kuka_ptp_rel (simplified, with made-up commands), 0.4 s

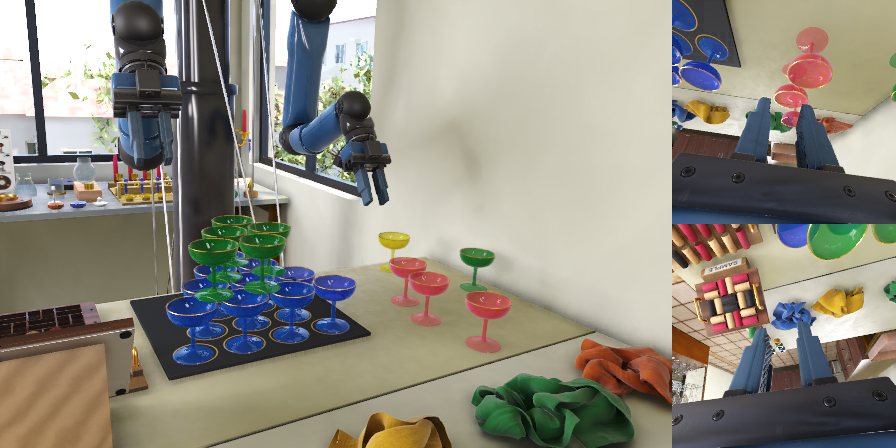R joints 15 6 133 4 -106 -4, 499 -314 973, 54 -8 -84, 16 99 1, 28. L joints -7 -18 133 2 -79 -1, 431 164 860, 57 -11 -82, 16 99 -2, 28. Torso joints 638. Base. Camera 1281 -541 1070, -79 56 -24, 57 82 4

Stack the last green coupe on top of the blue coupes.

L: PTP_REL {A1 8.09, A2 1.84, A3 -5.46, A4 -3.38, A5 3.53, A6 8.51}
